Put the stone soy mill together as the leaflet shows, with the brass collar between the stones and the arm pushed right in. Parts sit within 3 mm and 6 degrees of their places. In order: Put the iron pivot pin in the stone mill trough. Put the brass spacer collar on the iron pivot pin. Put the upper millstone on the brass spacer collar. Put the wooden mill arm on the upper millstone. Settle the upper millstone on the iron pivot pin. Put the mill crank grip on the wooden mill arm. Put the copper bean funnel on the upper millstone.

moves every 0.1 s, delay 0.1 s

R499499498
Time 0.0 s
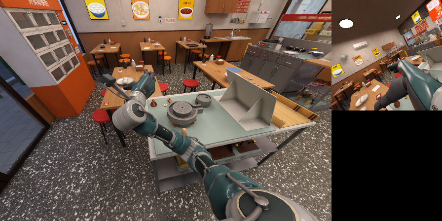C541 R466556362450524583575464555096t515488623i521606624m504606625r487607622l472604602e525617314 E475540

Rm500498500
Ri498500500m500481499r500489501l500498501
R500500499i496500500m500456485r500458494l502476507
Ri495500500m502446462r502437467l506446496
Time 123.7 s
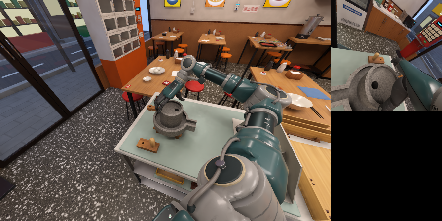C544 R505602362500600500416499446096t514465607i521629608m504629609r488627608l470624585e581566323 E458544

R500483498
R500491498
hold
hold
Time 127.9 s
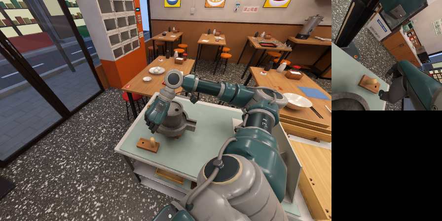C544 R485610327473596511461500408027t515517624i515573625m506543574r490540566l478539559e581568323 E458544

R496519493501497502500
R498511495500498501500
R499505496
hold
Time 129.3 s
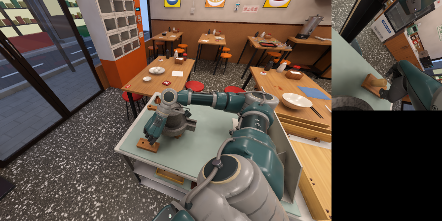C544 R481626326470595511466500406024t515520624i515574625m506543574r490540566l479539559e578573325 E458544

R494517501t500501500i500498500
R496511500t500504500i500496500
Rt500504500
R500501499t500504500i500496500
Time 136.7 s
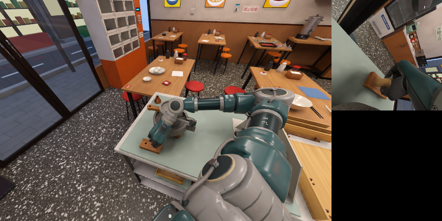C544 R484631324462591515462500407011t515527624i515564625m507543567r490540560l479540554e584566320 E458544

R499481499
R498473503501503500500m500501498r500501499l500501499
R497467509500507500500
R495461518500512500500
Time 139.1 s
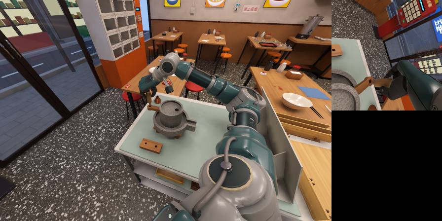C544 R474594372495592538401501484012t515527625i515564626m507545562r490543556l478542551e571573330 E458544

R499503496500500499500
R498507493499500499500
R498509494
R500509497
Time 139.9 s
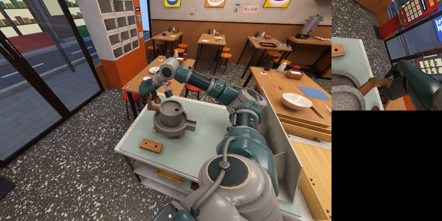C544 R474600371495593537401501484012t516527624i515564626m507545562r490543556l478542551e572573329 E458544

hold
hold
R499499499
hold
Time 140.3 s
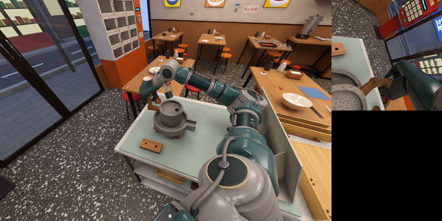C544 R474601372495593537401501484012t516527624i515564626m507545562r490543556l478542551e572574329 E458544

hold
Rt499508498m500500501
hold
hold
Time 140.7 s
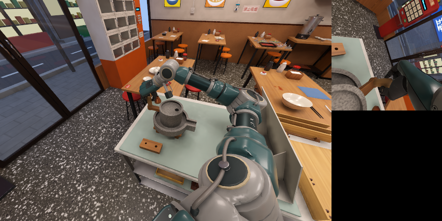C544 R474601372495593537401501484012t515527624i515564626m507545563r490543556l478542551e572574329 E458544

R502499499
R503499500
hold
R501499499
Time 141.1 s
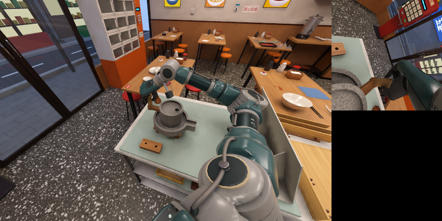C544 R474601372495593537401501484012t515528624i515564626m507545563r490543556l478542551e573573329 E458544

hold
hold
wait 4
R501499498
hold
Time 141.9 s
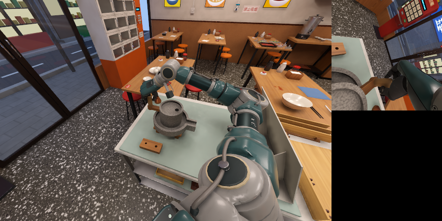C544 R475601372495593537401501484012t515528624i515564626m507545563r490543556l478542551e573573328 E458544

hold
hold
R502499499
R503499498
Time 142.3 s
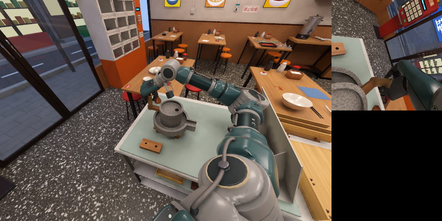C544 R475601372495593537401501484012t515528624i515564626m507545563r490543556l478542551e573573328 E458544

hold
hold
Rt500509498i502489497
Rt500507498i501491497
Rt500508498
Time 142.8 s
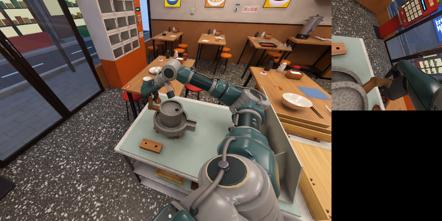C544 R476601372495593537401501484012t515528624i515564626m507545563r490543556l478542551e574572328 E458544

hold
Ri501492498
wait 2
R499500497
R499500496
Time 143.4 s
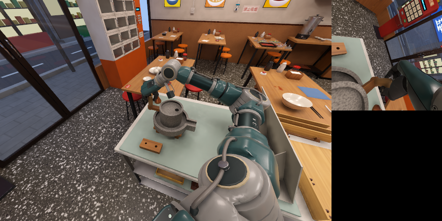C544 R476601372495593537401501484012t515528624i515564625m507545563r490543556l478542551e574573328 E458544

hold
R500499498
hold
hold
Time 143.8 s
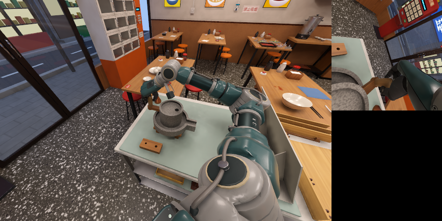C544 R475601371495593537401501484012t515528624i515564625m507545563r490543556l478542551e574573328 E458544

hold
Rt500504499i501496499
R500498498t500501500i500499500
Rt500499500i500501500
Rt500498500i500501500
Rt500498500i500502500
Rt500497500i500503500
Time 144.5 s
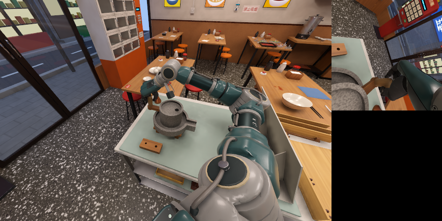C544 R475600371495593537401501484015t515526624i515566626m507545563r490543556l478542551e574573328 E458544

R500494496t500492500i500509500m500499504r500499502l500499501
R500489494t500492500i500509500m500500506r500498506l501498505
R501480491m499500506r500499505l500499504
R501476489m499500506r500499503l500499503
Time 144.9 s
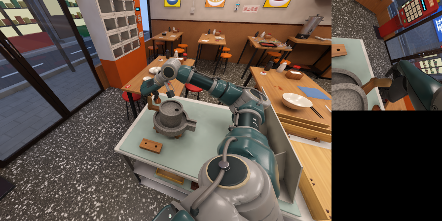C544 R475598370495593537401501484027t515518624i515575626m507545568r490541560l479540554e574572328 E458544

R501477489m500499505r500500502l500500502
R500484492r500500502
R500491495r500500502l501500502
Rr500500502
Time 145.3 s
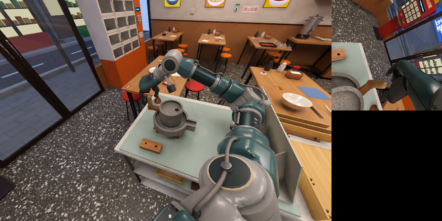C544 R476589367495593537401501484028t515517624i515577626m507544574r490541563l478540557e573571329 E458544

Rr500500502l500500502
hold
R500499500500501500500t500502500i500498500r500499501l500500501
R501499505497504502500t501505499i501495499
R503499511494508505500t500502500i500498500
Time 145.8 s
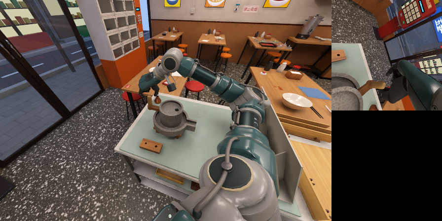C544 R476589367495593537401501485027t515518624i515576626m507544574r490540566l478539559e573571329 E458544

R505500518490513509500t500503500i500496500
R507501523488516511500t500499500i500501500
R508502527486519512500t500499500i500501500
R508503529485520513500
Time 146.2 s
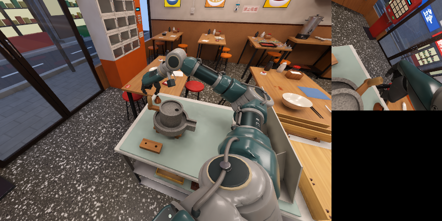C544 R478590375489597524401487505023t515520624i515573625m507544574r490540566l478539559e576570327 E458544

R508505530485521514500
R509506530485521514500
R510508530485521514500
R510511530485521514500
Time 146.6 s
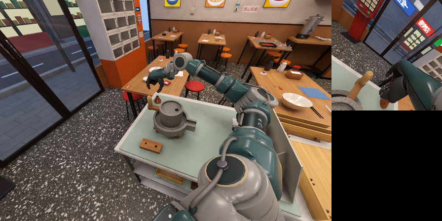C544 R481592387474596507412474539025t515519624i515574625m507544574r490540566l478539559e577570325 E458544

R509514530485521514500
R509517529485521514500
R509520529484521514500
R509524528484521514500
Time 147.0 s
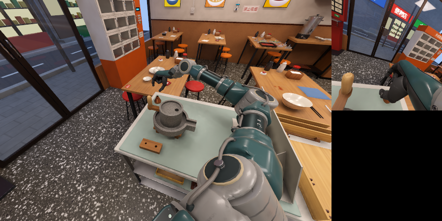C544 R484599400455589496434470569025t515519624i515574625m507544574r490540566l478539559e577573325 E458544

R509529528485521513500
R509534528485521513500
R509538528485521513500e489517504
R509541527485521514500
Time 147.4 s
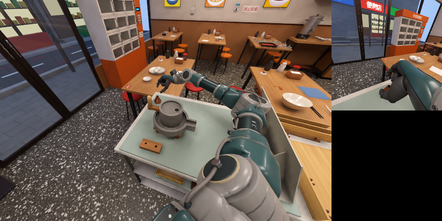C544 R488611413436577493464479591025t515519624i515574625m507544574r490540566l478539559e574579326 E458544

R508539526486521513500
R508536523486519512500
R506527517490514509500
R503517511494509506500
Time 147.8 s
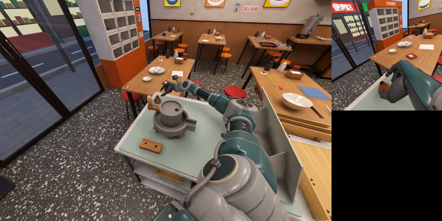C544 R491626424422562498493495600025t515519624i515574625m507544574r490540566l478539559e568587328 E458544

R501509505497505503500
R501504502498503501500
hold
hold
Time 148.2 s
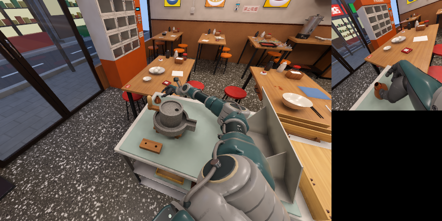C544 R492631427419559500500500600025t515519624i515574625m507544574r490540566l478539559e566589328 E458544

hold
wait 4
R499498498
hold
R499498498
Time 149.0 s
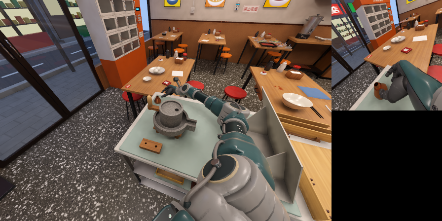C544 R491630427419559500500500600025t515519624i515574625m507544574r490540566l478539559e566589328 E458544

hold
hold
R494501495t500501500i500498500
R488504492500501500500t500507499i500493499m500500499r500500499l501500499
R483507493t500501500i500498500m500500501r500500501l501500500
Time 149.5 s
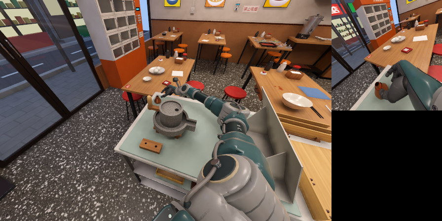C544 R489631425419559500501500600021t515521624i515571625m507544573r490540565l479539559e566589328 E458544

R483509497t501506499i501494499m500500499r500500499l500500499
R485509498t500498501i500502501m499500501r500500501l500500501
R489507498
R493504498m500500501
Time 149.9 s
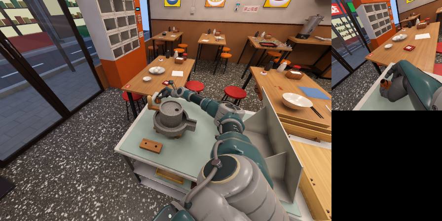C544 R483635425419559501501500600020t515522624i516571626m506544574r490540566l479539559e562591329 E458544

Ri499501500
R498500498
hold
hold
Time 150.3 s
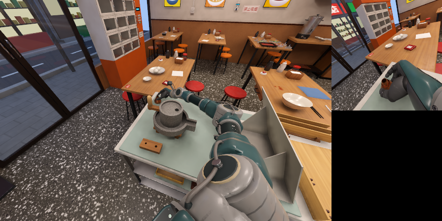C544 R482636425419559501501500600022t515521625i515572626m506544574r490540566l479539560e561592329 E458544

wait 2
Rt500506500i500493500
hold
R500499498t500506500i500493500
Rt500505500i501493500
Rt500505500i501493500
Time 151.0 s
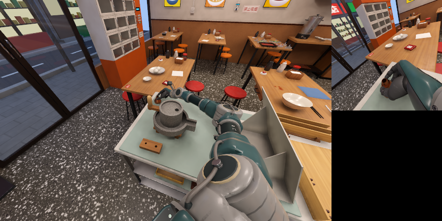C544 R482636425419559501501500600012t515527625i515565626m506544574r490540566l479539560e561592329 E458544

Rt500501500i500496499
Rt500507498i501491497m500500499r500500499l500500499
Ri501491497m500500497r500500497l500500498
Rt501511497i502489497l500500497
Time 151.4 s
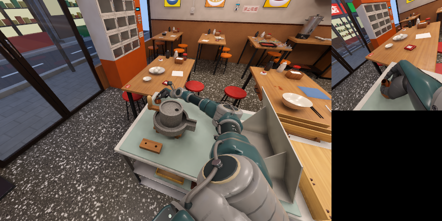C544 R482636425419559501501500600008t515529625i515560626m506544574r490540566l479539559e561592329 E458544

Rt501511497i502488497m500500497r500500497
Rt501512497i502488496m500500497r500500497l501500498
Rt501513496i502487495m500500497r500500497l501501498
Rt501514496i502486495m500500497r500500497l501501498
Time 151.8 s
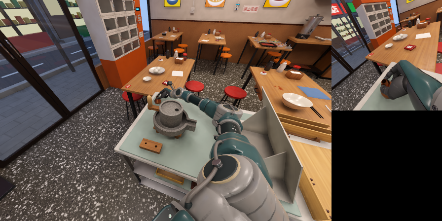C544 R482636425419559501501500600007t516530624i516559626m507544570r490540562l479540556e561592329 E458544

Rt501516496i502485495m500500497r500500497l500500498
Rm500500497r500501497l500500498
R500494498t501518495i503483494m500500497l500500498
R500486498t501519494i503482493l500501498
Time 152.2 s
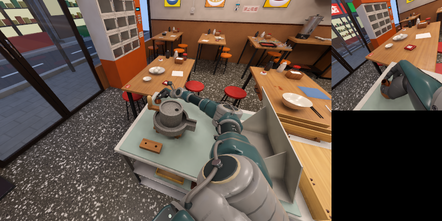C544 R482636425419559501501500600006t515530625i516559626m507544566r490540558l479540553e562592329 E458544

R500472499t502519493i504480492r499501499
R500461499t501514496i502486495m500501498l500501499
R499452498t502515495i502484494r500501499
R499447498t502513496i500486495r500501499e508476503
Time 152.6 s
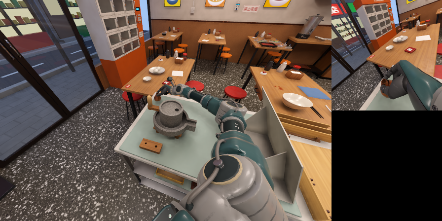C544 R482624425419559501501500600006t515531624i517559626m507545563r490541557l478541552e565584330 E458544

R500442498r500501499e507476503
R500441498t502517495i503483494r500501499e504479503
R499441498t502520493i503480492
R499441498t503523492i504478491
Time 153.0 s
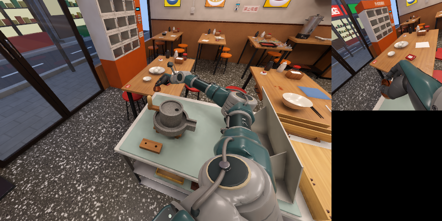C544 R482601425420559501501500600006t515531624i516559626m507545563r490543556l478542551e568575331 E458544

R499442498t503526490i505475489
R500442498t503528489i504473487
R500442498t504529488i502471485
R500441498t505529488
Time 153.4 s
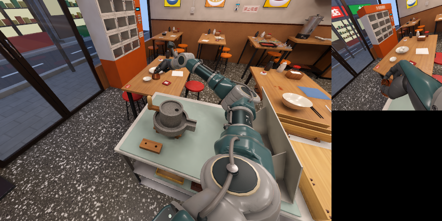C544 R482577425420559501501500600006t515531624i517559626m507545563r490543556l478542551e566570333 E458544

R499442498i504472486
R499443498
R499451497
R499463497
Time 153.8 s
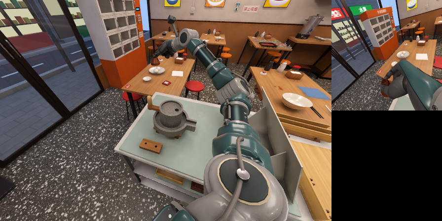C544 R482554425419559501501500600006t516531624i516559625m507545563r490543556l478542551e559564337 E458544

R500478498e492490504
R500490498
hold
hold
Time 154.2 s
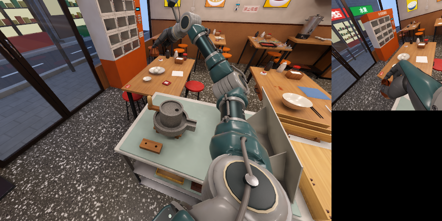C544 R482546425420559501501500600006t516531624i516559625m507545563r490543556l478542551e557562338 E458544

hold
R499499498
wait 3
B500500497
B498502488
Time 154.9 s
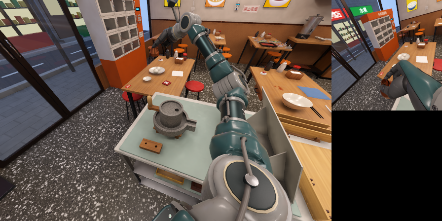C544 R482546425420559501501500600006t516531624i516559625m507545563r490543556l478542551e557562337 E458544

R500499498 B497504475
B495506461
B494507449
B492509440
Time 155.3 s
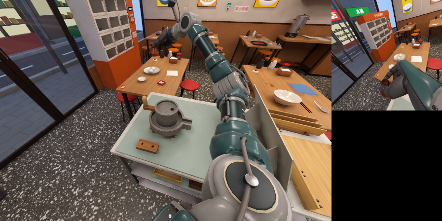C544 R482546424420559501501500600006t516531624i516559625m507545563r490543556l478542551e560562336 E458544

B491511432
Rt503522492i503479491l500500499 B491512426
Rt502514496i502487495m500500499 B491512422
B491512421
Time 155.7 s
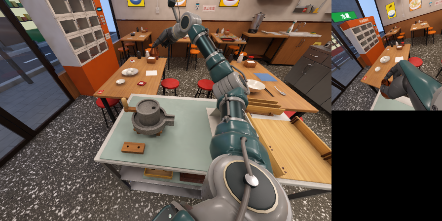C544 R482546425419559501501500600006t516531624i516559625m507545563r490543556l478542551e560562335 E458544

Ri502485495 B490511422
Rt502519494i503482493m500500501 B491511426
Rt501514496i502487496 B492510432
B493509440
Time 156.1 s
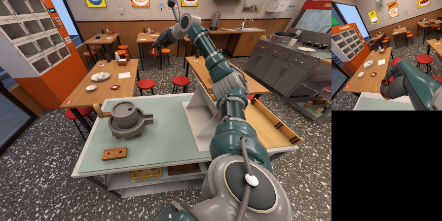C544 R482546425419559501501500600006t517531624i516559625m507545562r490543556l478542550e559562336 E458544

B493507451
Rt501517495i503483494 B495506462
Rt501520493i503480492 B497504475
Rt502524491i505476489 B499502488
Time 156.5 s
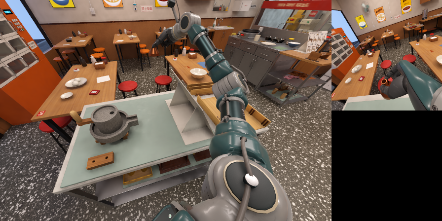C544 R482546425419559501501500600006t517531624i516559626m507545563r490543556l478542550e557562337 E458544

Rt502527490i505474488
Rt503529488i506472486
hold
hold
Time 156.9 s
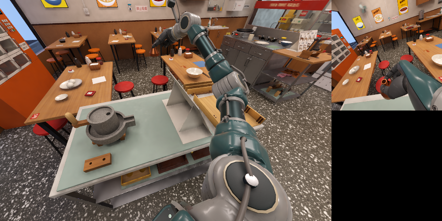C544 R482546425420559501501500600006t517531624i516558625m507545563r490543556l478542550e557562338 E458544

R495502491504498497500
R487506483508495492500
R479512474513492487500
R473514467517489484500t502526490i505475489
